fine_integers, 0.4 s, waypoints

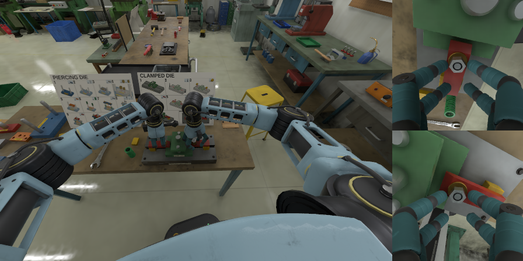R 441 -113 106, -8 -1 -100, 16 -99 0, 27, tips 19 -22 131, 19 22 131, -19 21 131, -19 -21 131. L 498 47 106, 1 8 -100, -100 6 0, 25, tips 19 20 131, 19 -20 130, -19 -17 130, -19 17 130. Base. Camera 127 -22 624, 59 -18 -79, -28 -96 0
44087,-11275,10570,31233,2478,-1308,2727,1850,-2190,13108,1857,2157,13124,-1857,2099,13076,-1857,-2135,13075,49763,4720,10588,-21129,22389,861,2466,1893,2037,13102,1857,-2048,13049,-1857,-1713,13002,-1857,1696,12983,0,0,0

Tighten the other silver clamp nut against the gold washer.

44507,-12204,10545,29242,10657,-1250,2685,1845,-2167,13103,1857,2132,13122,-1857,2084,13084,-1857,-2081,13094,48079,4051,10540,-29200,10753,1226,1492,1893,1537,13102,1857,-1533,13095,-1857,-1513,13102,-1857,1596,13083,-2,-12,-3
